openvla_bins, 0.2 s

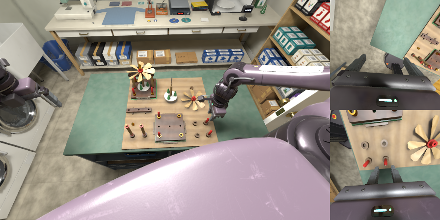R 247 29 706, 0 53 85, -4 -85 53, 34. L -458 -4 483, 0 52 85, 92 -34 21, 110. Base. Head -23 59. Camera 734, 0 -52 -85

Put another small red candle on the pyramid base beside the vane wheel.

129 131 134 128 128 128 78 128 128 128 128 128 128 255 128 128 128 128 128
